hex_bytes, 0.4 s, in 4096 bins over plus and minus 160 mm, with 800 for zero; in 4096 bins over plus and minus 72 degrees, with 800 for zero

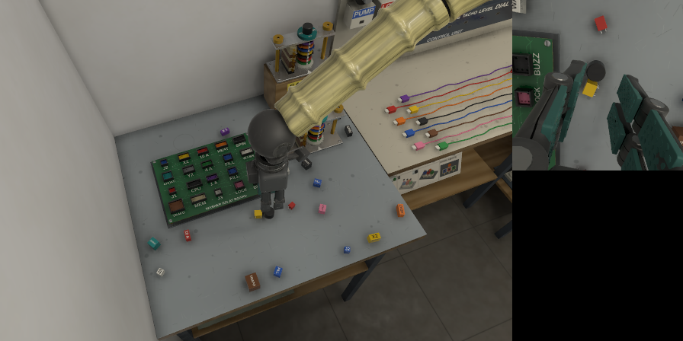R 20 760 417, 0 100 0, 15 0 -99, 34. Base. Camera 1679, -1 84 54, 100 2 0

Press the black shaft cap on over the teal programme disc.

7F380BB0F8017FE80BB2C800800800
